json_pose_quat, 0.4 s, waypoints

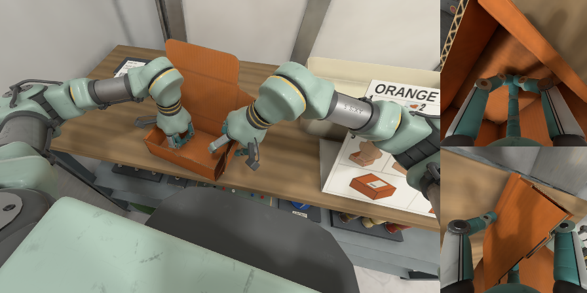R 384 107 936, 5 45 -89, 10 89 45, 64, tips 0 -41 147, 34 19 146, -34 20 147. L 400 264 854, 1 0 -100, 45 89 0, 0, tips 0 6 143, 6 -4 144, -6 -4 144. Base. Head 19 55. Camera 92 25 1363, 54 18 -82, 32 -95 0
{"right": {"position": [0.384, 0.107, 0.936], "rotation": [0.014, 0.056, 0.971, 0.232], "gripper": 0.064, "thumb": [0.000, -0.041, 0.147], "index": [0.034, 0.019, 0.146], "middle": [-0.034, 0.020, 0.147]}, "left": {"position": [0.400, 0.264, 0.854], "rotation": [0.004, 0.230, 0.973, 0.001], "gripper": 0.000, "thumb": [0.000, 0.006, 0.143], "index": [0.006, -0.004, 0.144], "middle": [-0.006, -0.004, 0.144]}, "base": [0.000, 0.000, 0.000], "head": [0.325, 0.966]}

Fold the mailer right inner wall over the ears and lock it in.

{"right": {"position": [0.379, 0.051, 0.971], "rotation": [0.019, 0.055, 0.935, 0.351], "gripper": 0.083, "thumb": [0.000, -0.050, 0.146], "index": [0.042, 0.024, 0.146], "middle": [-0.042, 0.025, 0.147]}, "left": {"position": [0.398, 0.263, 0.846], "rotation": [-0.001, 0.230, 0.973, 0.000], "thumb": [0.000, -0.002, 0.140], "index": [-0.007, 0.004, 0.135], "middle": [0.007, 0.004, 0.135]}}
